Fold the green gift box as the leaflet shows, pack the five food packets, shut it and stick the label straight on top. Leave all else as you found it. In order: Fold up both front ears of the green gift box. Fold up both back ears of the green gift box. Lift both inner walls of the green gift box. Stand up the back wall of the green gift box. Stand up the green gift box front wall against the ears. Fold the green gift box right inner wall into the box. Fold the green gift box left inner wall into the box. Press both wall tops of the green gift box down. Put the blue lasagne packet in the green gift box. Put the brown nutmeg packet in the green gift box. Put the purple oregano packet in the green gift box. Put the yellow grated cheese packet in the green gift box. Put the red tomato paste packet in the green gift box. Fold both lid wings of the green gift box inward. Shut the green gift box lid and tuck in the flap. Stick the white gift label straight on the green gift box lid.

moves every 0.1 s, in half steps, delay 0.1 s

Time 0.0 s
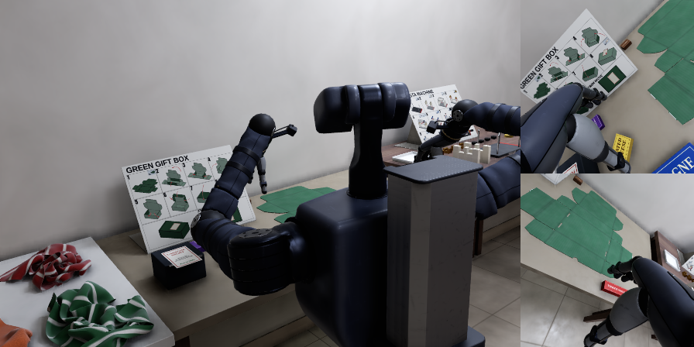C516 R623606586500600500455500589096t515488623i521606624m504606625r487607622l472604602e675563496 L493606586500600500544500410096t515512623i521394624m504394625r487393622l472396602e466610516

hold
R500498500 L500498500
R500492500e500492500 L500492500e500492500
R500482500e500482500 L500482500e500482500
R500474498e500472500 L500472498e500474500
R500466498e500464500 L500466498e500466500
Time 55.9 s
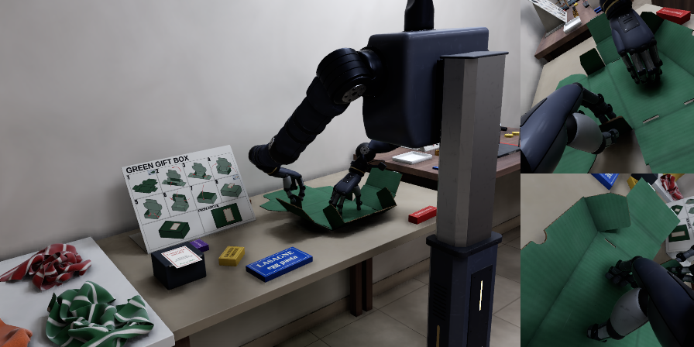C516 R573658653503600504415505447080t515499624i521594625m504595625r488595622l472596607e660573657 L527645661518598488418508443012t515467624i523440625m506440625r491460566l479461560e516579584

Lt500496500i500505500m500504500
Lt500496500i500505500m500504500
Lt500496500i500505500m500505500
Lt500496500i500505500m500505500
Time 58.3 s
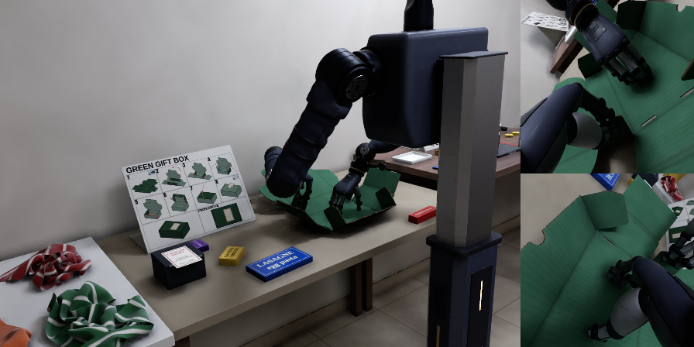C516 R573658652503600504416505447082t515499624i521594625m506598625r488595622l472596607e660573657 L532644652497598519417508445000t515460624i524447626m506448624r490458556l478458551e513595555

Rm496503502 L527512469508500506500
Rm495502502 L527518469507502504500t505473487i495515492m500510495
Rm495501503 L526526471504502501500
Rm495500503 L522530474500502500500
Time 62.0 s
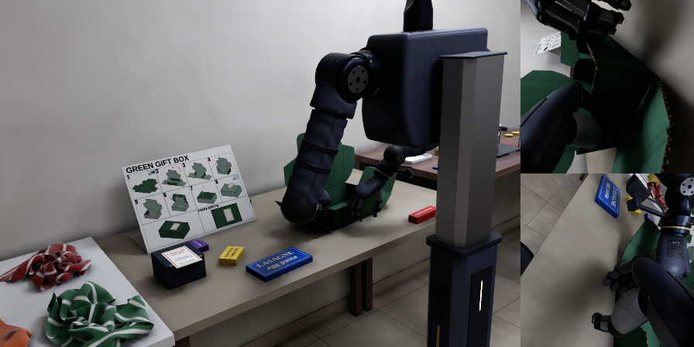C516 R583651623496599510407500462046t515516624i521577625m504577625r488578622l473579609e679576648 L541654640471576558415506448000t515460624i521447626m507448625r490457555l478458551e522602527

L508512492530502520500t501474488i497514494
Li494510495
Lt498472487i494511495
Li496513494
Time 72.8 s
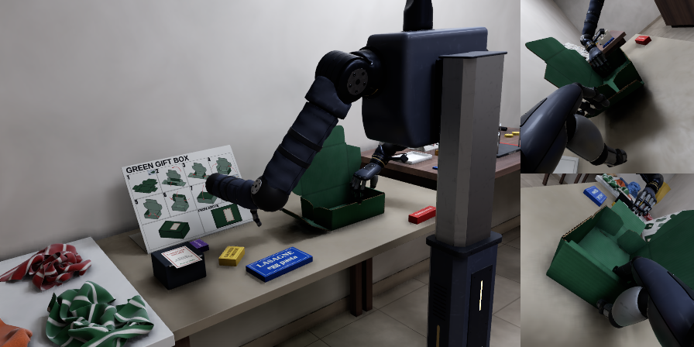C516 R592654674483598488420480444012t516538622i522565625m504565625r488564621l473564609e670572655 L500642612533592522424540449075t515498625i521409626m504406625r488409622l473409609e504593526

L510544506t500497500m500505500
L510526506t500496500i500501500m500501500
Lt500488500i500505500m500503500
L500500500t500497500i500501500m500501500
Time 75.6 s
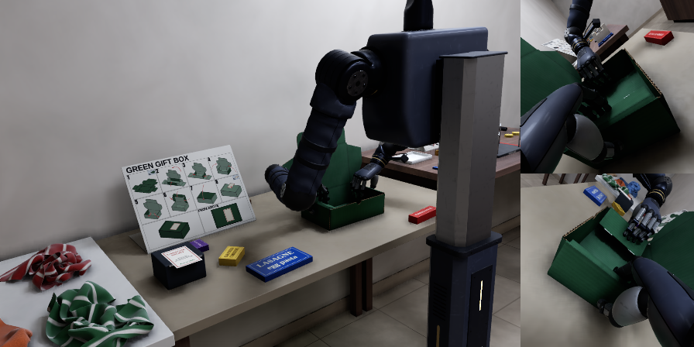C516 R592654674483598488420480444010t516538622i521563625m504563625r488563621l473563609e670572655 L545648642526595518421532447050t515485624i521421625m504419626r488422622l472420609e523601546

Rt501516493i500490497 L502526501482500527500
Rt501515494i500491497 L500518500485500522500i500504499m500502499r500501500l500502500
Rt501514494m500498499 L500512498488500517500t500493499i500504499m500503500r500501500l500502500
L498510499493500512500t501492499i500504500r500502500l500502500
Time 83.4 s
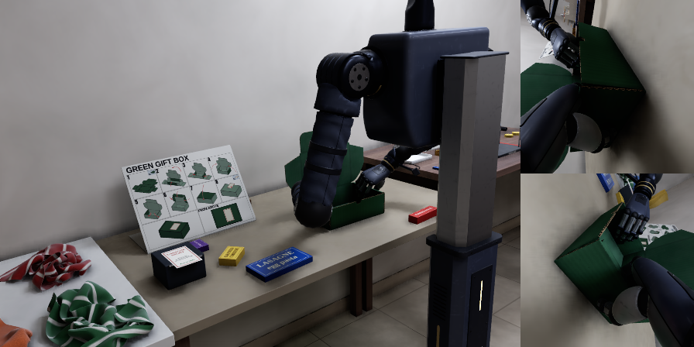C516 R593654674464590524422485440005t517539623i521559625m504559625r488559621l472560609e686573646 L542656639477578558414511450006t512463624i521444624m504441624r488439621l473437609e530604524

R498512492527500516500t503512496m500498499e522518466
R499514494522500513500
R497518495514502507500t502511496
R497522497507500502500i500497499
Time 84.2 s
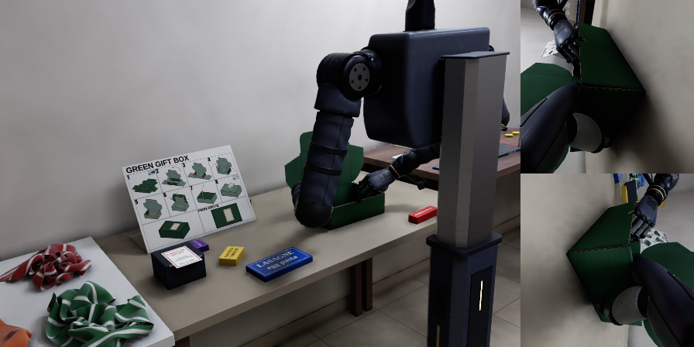C516 R593655673455578542422488438005t515538624i521558625m504559624r488559621l473560609e690577639 L542656639477578558414512450006t512463624i521443624m504441624r488439621l473437609e530604525

hold
hold
R498524499t502509497i500496499 L500520498t503491497i500502499
R498514499508498500500t501504499i500498500m500499500 L500510498503506503500t501496499i500501500e502500491
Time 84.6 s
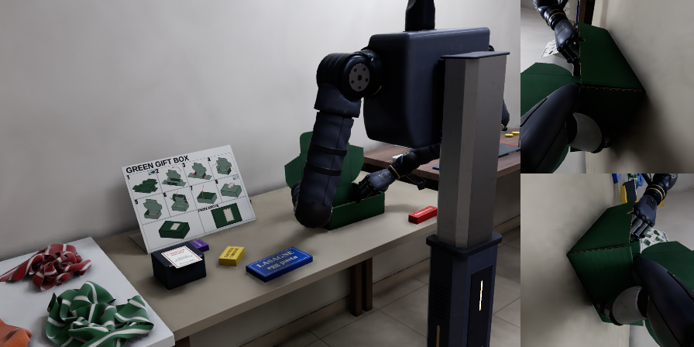C516 R593656673454579542422487439005t514538624i521558625m504559624r488559621l473560609e690577639 L542656639477578558414512450006t512463624i521443624m504441624r488439621l473437609e530604525

R498506499t500499500i500501500m500501500r500501500l500501500 L500504498502504501500t500501500i500499500m500499500e502500491
R498498500504500501500 L500494498500504500500r500499500l500499500
R496486501497500495500t500498500i500501500m500502500r500502500l500502500 L498482500493502498500t500502500i500498500m500498500r500497500l500497500
R494472501491502490500t499500500i500499500m500500499r500501500l500501500 L499470502486500493500t500499500i500500499m500499500r500499500l500499500
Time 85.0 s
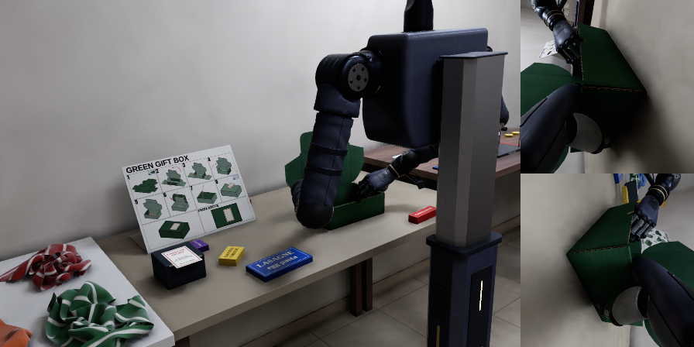C516 R593655673456579542422489438008t515537624i521560625m504560625r488560621l473561609e691576640 L542656638478580556413510451009t512465624i521442624m504440624r488439621l473437609e531605524

R497454503486502485500t500497500i500503500m500503500r500504500l500504500 L499456504481498490500t500503500i500497500m500496500r500496500l500496500
R497444503481502482500t500486500i500512500m500512501r500512500l500510500e494438551 L497446505477498489500t501515500i500487501m500487501r500489500l500489500
R497434505479502481500t501482500i500514500m500513501r500513500l500510500e491438548 L497434505474498486500t502518500i500486501l500489500
R497430505476502479500t501488500l500510500e491446537 L497430505472498486500t502511500i500490501m500492501r500493500
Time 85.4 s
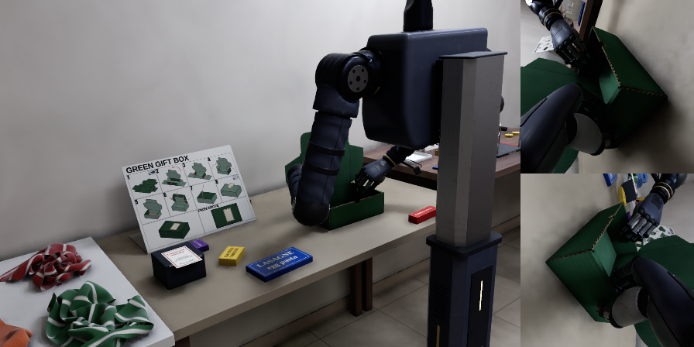C516 R593646673465588533420491440019t514531624i521564625m504565625r488565621l473566610e690565649 L542647639483588545415509449020t512471624i521436625m504434624r488433621l473431609e529605529

R497428505474502480500m500504500r500504500l500507500e489456530 L497428505472498486500t502503500m500497500
R497434503476502479500 L497434505472498486500i500498500r500499500l500499500
R499460502486502487500 L499460504482500492500
L500488502
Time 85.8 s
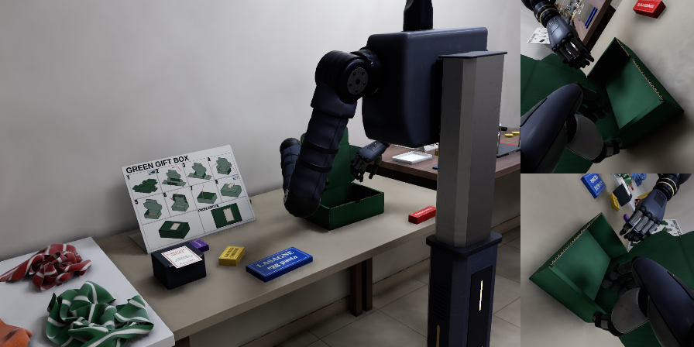C516 R593631673480597517418493443040t515519624i521574625m504574625r488575621l473577610e688555656 L542631639492597525416507446040t515481624i521426625m504426625r488426621l473424609e524602540

L500500498500500498500
R500500498
hold
hold
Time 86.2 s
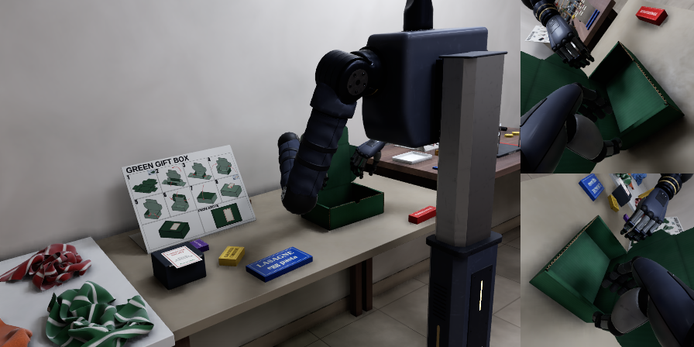C516 R593630673482597515418494444041t515519624i521574625m504574625r488575621l473577610e688554657 L542629639494597522416507446040t515481624i521426625m504426625r488426621l473423609e523602542

hold
R500502500 L500504500
R500502500
hold
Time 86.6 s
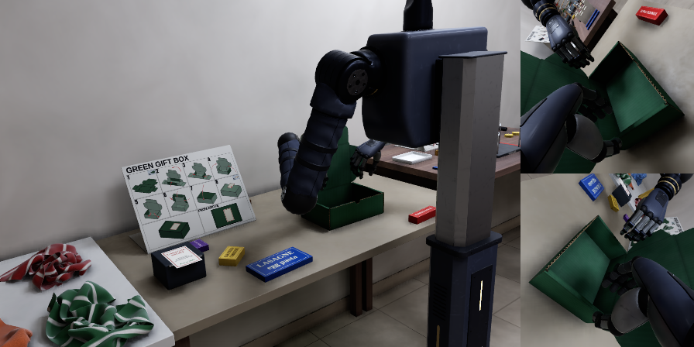C516 R593630673482597515418494444041t515519624i521574625m504574625r488575621l473577610e688554657 L541630639494597522416507446040t515481624i521426625m504426625r488426621l473423609e523602542

hold
R533490510496518499500 L474500478498484499500t500509500i500491500m500491500r500490500l500491500
R569476520491536498500 L445500452497466495500t500517500i500483500m500482500r500484501l500483499
R585468526491550498500 L426498434496452493500t500523500i500477500m500476500r500476500l499479495e507506420
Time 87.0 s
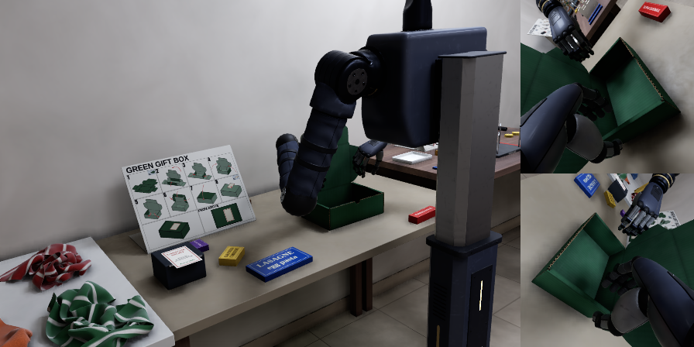C516 R597628675484598515413493452041t515519624i521574625m504574625r488575621l473577610e690553656 L537630636493598520421507439051t515486624i521420625m504420625r488420621l473417609e523602539

R582468533491556498500 L415498424494446493500t500522499i500478499m500478500r500480500l500484493e514502414
R561474547489560499500 L409500422494444491500m500486500l500493496e514496416
R533482558489562499500 L405500423494444491500t500507499r500493500l499494497e516494422
R512488565489560499500 L405502423492444492500l499494497e518492432
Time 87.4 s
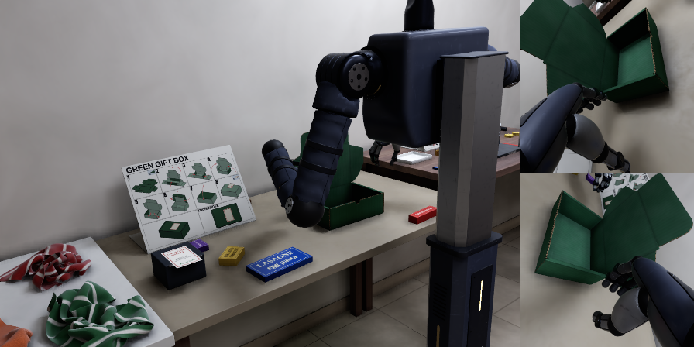C516 R613622684491599513401492494041t515519624i521574625m504574625r488575621l473577610e704543649 L519630619493599514452509413096t515511623i521394624m504395625r488396622l473401605e525602521

R504488567489560497500 L407502422492442492500e521492441
R502488565489560497500 L407500422492442492500e522492449
R504488565489562499500 L409500422492444492500e521492462
R501488564491560498500 L414500426494446493500e520494470
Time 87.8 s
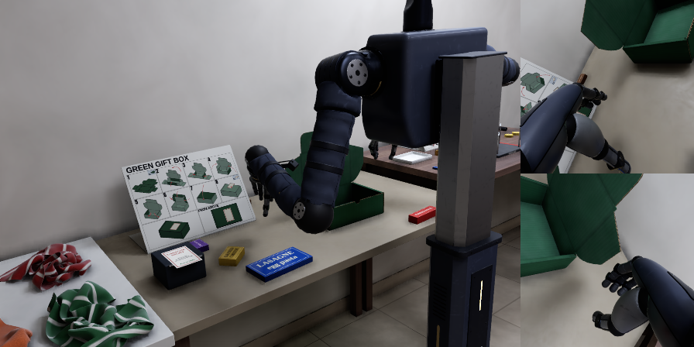C516 R615619698497600507408495539041t515519624i521574625m504574625r488575621l473577610e703541650 L498630602495600505494505400096t515513623i521394624m504394625r488393622l472395602e529601507

R500490560491554498500 L420500433494450493500e516498480
R500490549494544499500 L433500446495460495500e510500489
R501492537496532499500 L451502461495470495500e505500497
R500498518498518499500 L474502478495484497500
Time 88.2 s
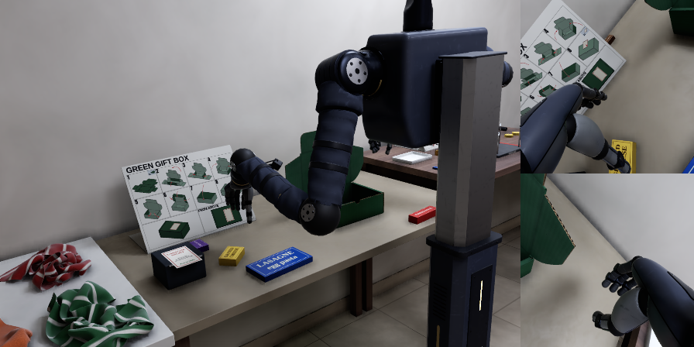C516 R615617710500600501428499570041t515519624i521574625m504574625r488575621l473577610e699544653 L482629588499600501528501404096t515513623i521394624m504394625r488393622l472395602e532600502

R501500506 L492500492
hold
L502500501500500502500
hold
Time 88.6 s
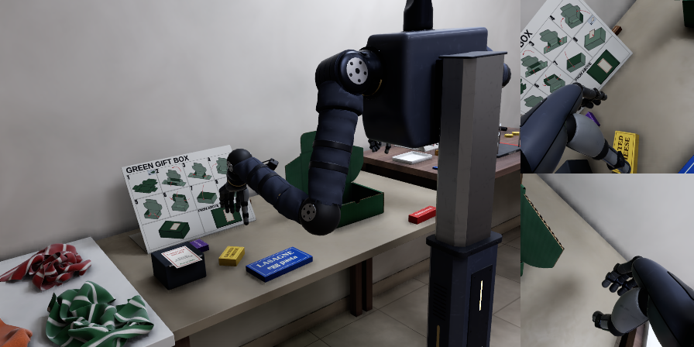C516 R615617711500600500432500573041t515519624i521574625m504574625r488575621l473577610e697544654 L480629586500600499532499405096t515513623i521394624m504394625r488393622l472395602e532599502

hold
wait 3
R502498500 L500498498
hold
hold
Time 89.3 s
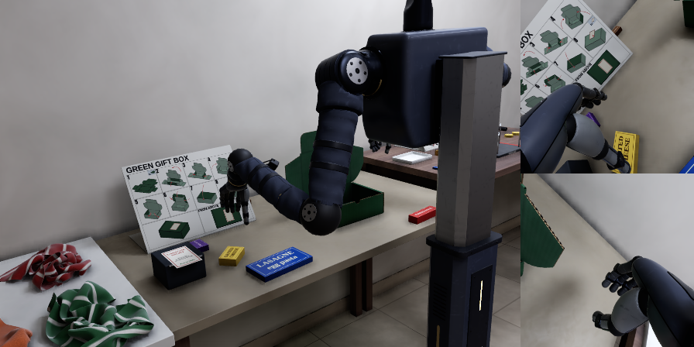C516 R615617711500600501432500573041t515519624i521574625m504574625r488575621l473577610e698544654 L480629586500600500533500405096t515513623i521394624m504394625r488393622l472395602e533600502

hold
B501500496
B503500483
B507500466
R502502501 L503500503 B510500450
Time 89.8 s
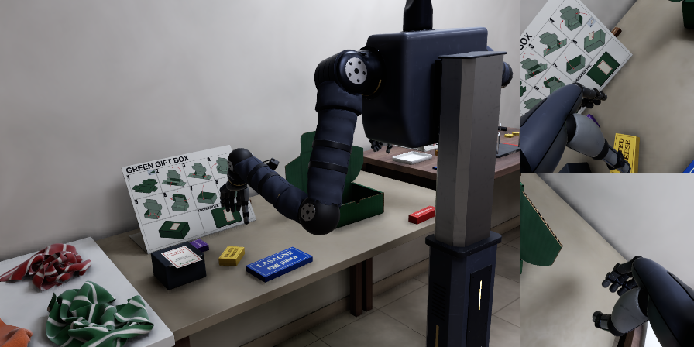C516 R618617711500600501433500575041t515519624i521574625m504574625r488575621l473577610e699544653 L480629589500600500531500405096t515513623i521394624m504394625r488393622l472395602e531599504

L503500505 B512499440
R504502501 L501500506 B513499436
B513499439
B511499448
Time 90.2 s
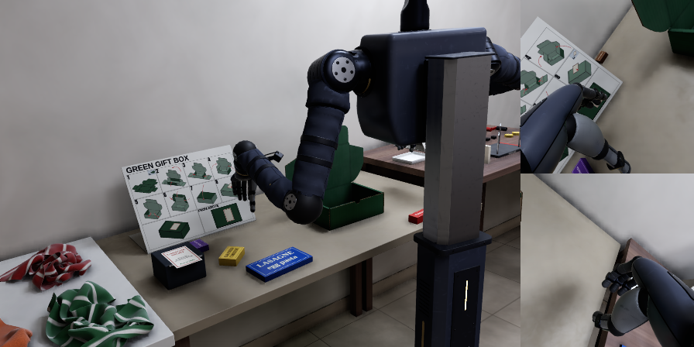C516 R644617712500600500447500585041t515519624i521574625m504574625r488575621l473577610e714544640 L488629615500600500514500401096t515513623i521394624m504394625r488393622l472395602e523600522

B508500461
R498498499 L499500496 B505500478
R496498499
L497500497
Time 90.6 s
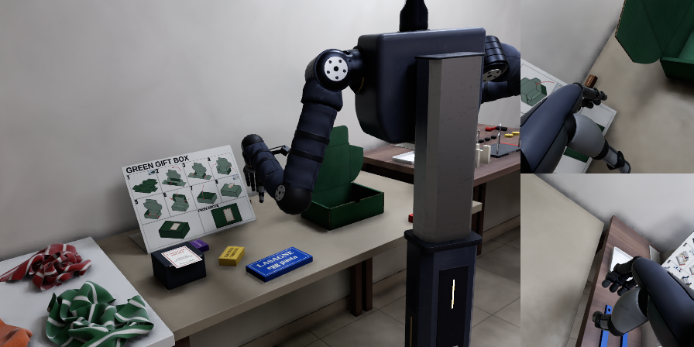C516 R663617709500600500458500591041t515519624i521574625m504574625r488575621l473577610e723544629 L495629633500600500502500400096t515513623i521394624m504394625r488393622l472395602e519600536

hold
hold
hold
hold
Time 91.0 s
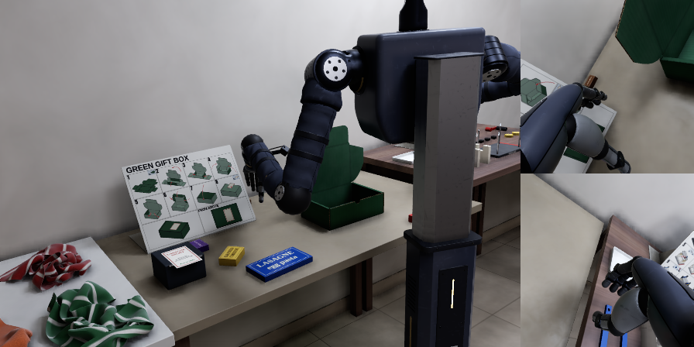C516 R662617709500600500458500591041t515519624i521574625m504574625r488575621l473577610e723544630 L495629633500600500502500400096t515513623i521394624m504394625r488393622l472395602e519599536

Le484492492
Le453472477
Le429456470
Le421446472
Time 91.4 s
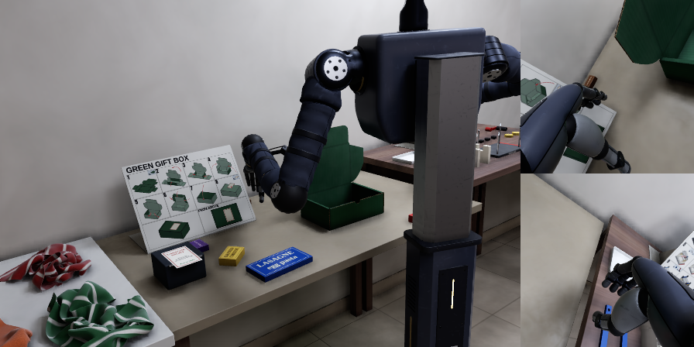C516 R662617709500600500458500591041t515519624i521574625m504574625r488575621l473577610e723544630 L495629633500600500502500400096t515513623i521394624m504394625r488393622l472395602e514597534

Le422442478
Le426438485
Le428434493
Le432432498
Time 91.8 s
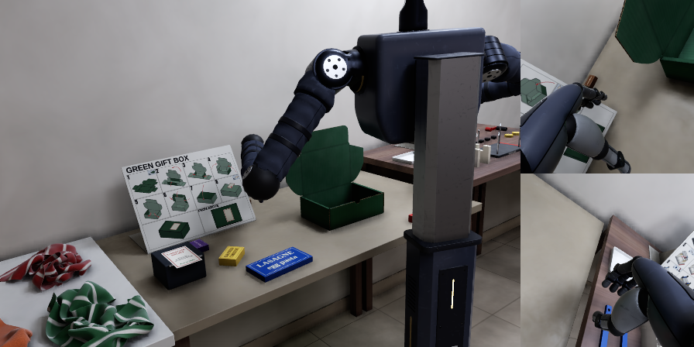C516 R662617709500600500458500591041t515519624i521574625m504574625r488575621l473577610e723544630 L495629633499600500502500400096t515513623i521394624m504394625r488393622l472395602e497584529

Le435430506
Le439430511
Le445430518
Le450432523
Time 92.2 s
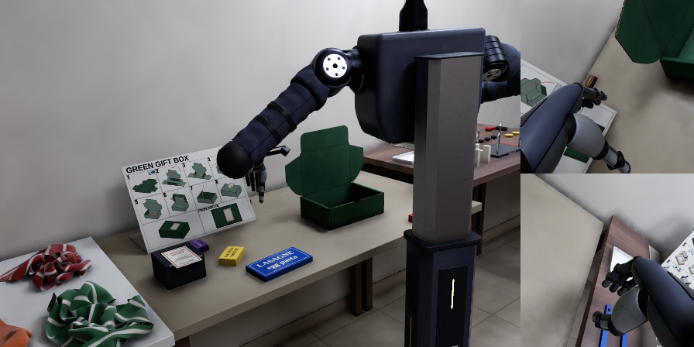C516 R662617709500600500458500591041t515519624i521574625m504574625r488575621l473577610e723544630 L495630633499600500502500400096t515513623i521394624m504394625r488393622l472395602e483569530

Le457434525
Le462438528
Le468444529
Le474450529
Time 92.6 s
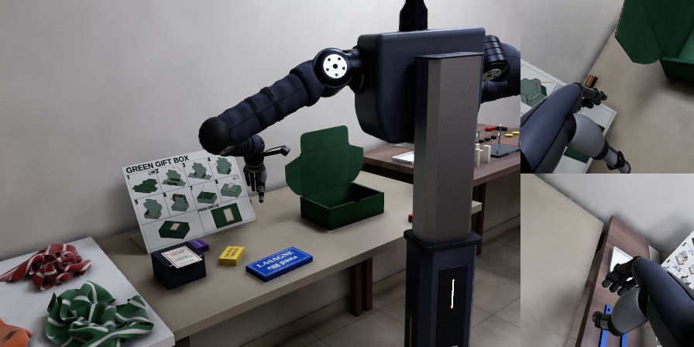C516 R662617709500600500458500591041t515519624i521574625m504574625r488575621l473577610e723544630 L495630633499600500502500400096t515513623i521394624m504394625r488393622l472395602e471552537

Le480458528
Le483462525
L498502476
L493506438e483414504
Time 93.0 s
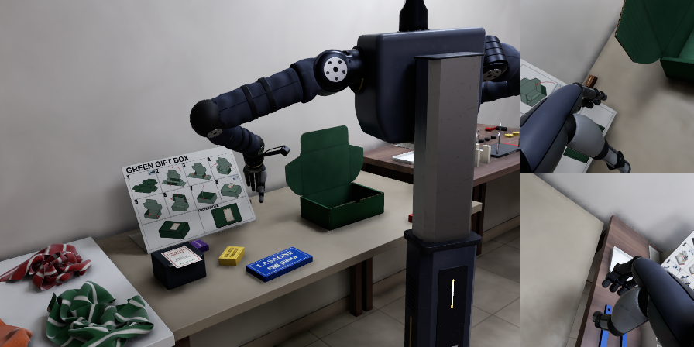C516 R662617709500600500458500591041t515519624i521574625m504574625r488575621l473577610e723544630 L495630633499600500502500400096t515513623i521394624m504394625r488393622l472395602e468545542

L494508417500498500500e482394519
L501506419e489404531
L502506425500496498500e496428526
L505508419500492498500
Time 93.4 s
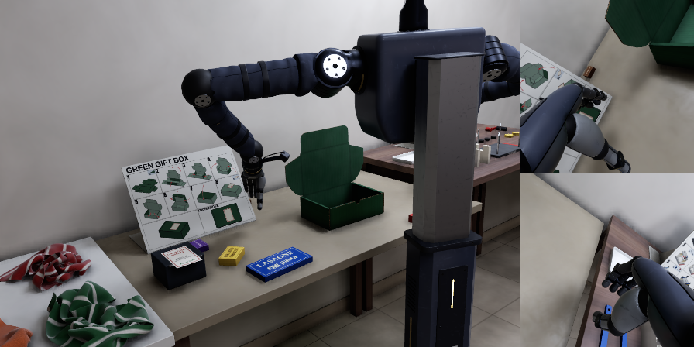C516 R662617709500600501458500591041t515519624i521574625m504574625r488575621l473577610e723544630 L494631617499600500503500400096t515513623i521394624m504394625r488393622l472395602e465525545

L514506400500480500500
L529504384500466500500
L540502379502456500500
L547504381500450500500
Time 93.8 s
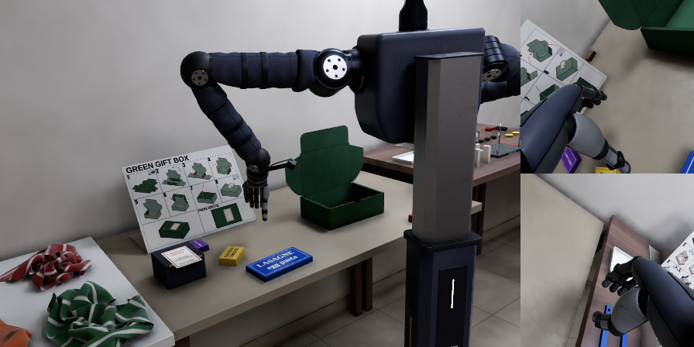C516 R662617709500600500458500591041t515519624i521574625m504574625r488575621l473577610e723544630 L497632596499600500517500402096t515513623i521394624m504394625r488393622l472395602e465517547

L548506387500450498500
L545506398500454500500
L535504417498462500500
L526504440498474500500
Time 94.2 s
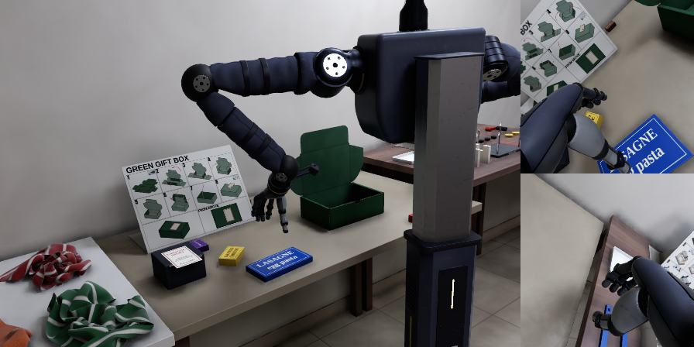C516 R662617709500600500458500591041t515519624i521574625m504574625r488575621l473577610e723544630 L507633571500600501551501414096t515513623i521394624m504394625r488393622l472395602e466526542

L513502468498488500500
hold
hold
hold
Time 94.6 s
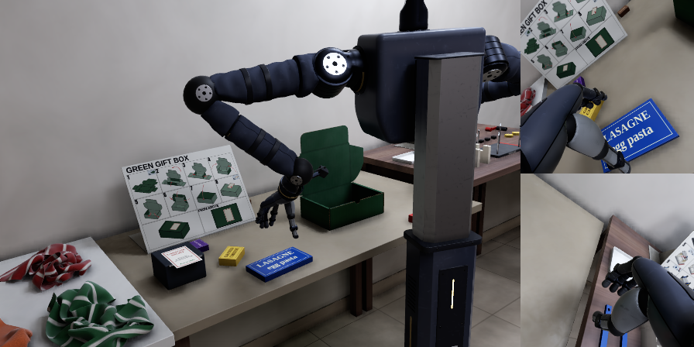C516 R662617709500600500458500591041t515519624i521574625m504574625r488575621l473577610e723544630 L511633563500600500561500421096t515513623i521394624m504394625r488393622l472395602e467531539

hold
L496530499
L492558500500498500500
L492572500
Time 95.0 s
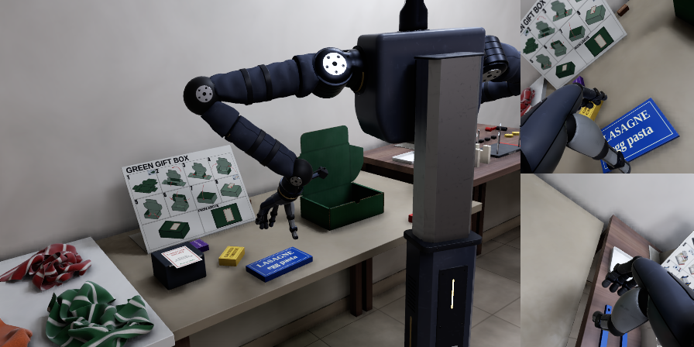C516 R662617709500600500458500591041t515519624i521574625m504574625r488575621l473577610e723544630 L510636563500600500561500421096t515513623i521394624m504394625r488393622l472395602e467533538

L493574498
L496566499
L498554500
L500542500
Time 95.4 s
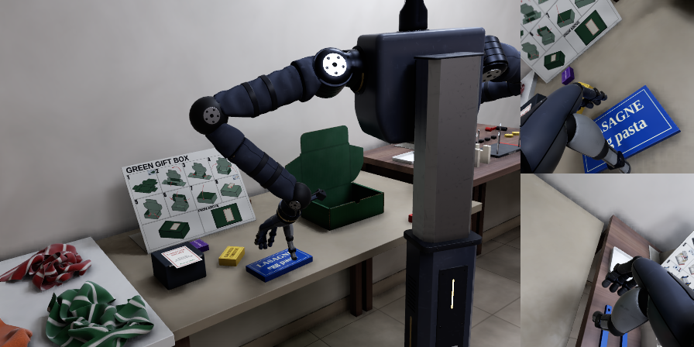C516 R662617709500600500458500591041t515519624i521574625m504574625r488575621l473577610e723544630 L509651563500600500562500421096t515513623i521394624m504394625r488393622l472395602e470545533

L502530500
L500516500
hold
hold
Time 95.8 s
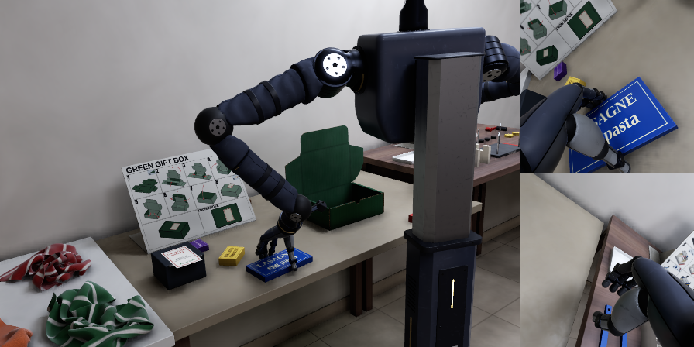C516 R662617709500600500458500591041t515519624i521574625m504574625r488575621l473577610e723544630 L509658563500600500562500421096t515513623i521394624m504394625r488393622l472395602e473550532

Lt500493502i500504501m500504500r500504500l500503502
Lt500487502i500512501m500512500r500512500l500509505
Lt500493501i500507501m500512500
Lt500501500i500499500m500505500r500504500l500504502
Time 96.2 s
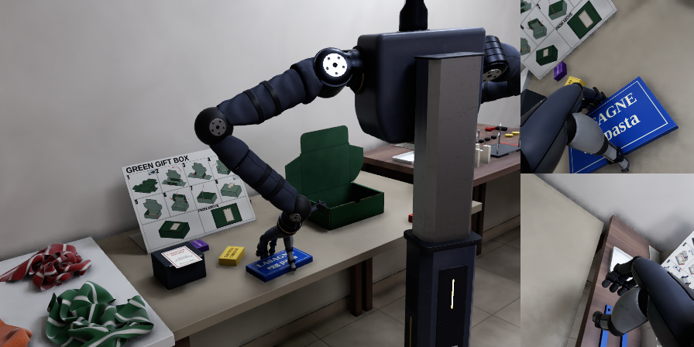C516 R662617709500600500458500591041t515519624i521574625m504574625r488575621l473577610e723544630 L509658563500600500562500421092t515508623i521401625m504401625r488401622l472401605e473550532

Lt500488504i500504501m501500500r500499500l500502501
Lt500475505i499511502m500502500r500501500
Lt500467503i499516502m500506500r500503500
Li499516502m500508500
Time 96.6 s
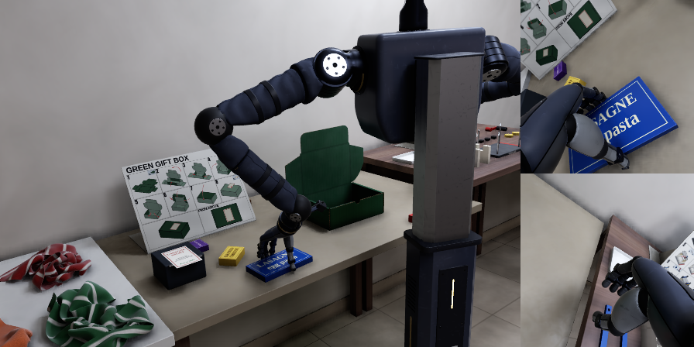C516 R662617709500600500458500591041t515519624i521574625m504574625r488575621l473577610e723544630 L509658563500600500562500421089t515505625i521401626m504401625r487401622l472405607e473550532

Lt500472502i500518502m500509500r500505501
Lr501506501
Lt499473502
L500492500
L500462502
L498430509
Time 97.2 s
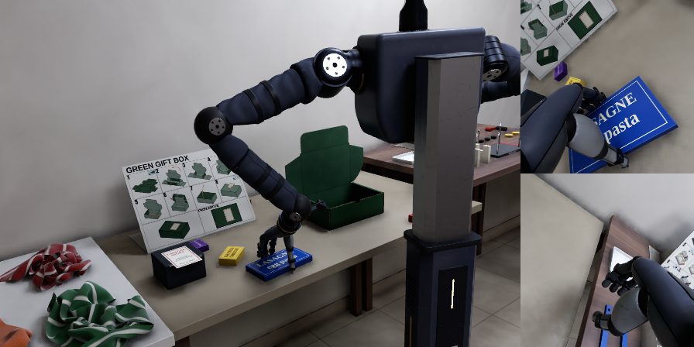C516 R662617709500600500458500591041t515519624i521574625m504574625r488575621l473577610e723544630 L509657563500600500562500421088t515504625i521402626m504401625r488401622l472405607e472550532

L490422535500502500500
L479430567500506500500
L472446595500508500500
L470462612500506500500
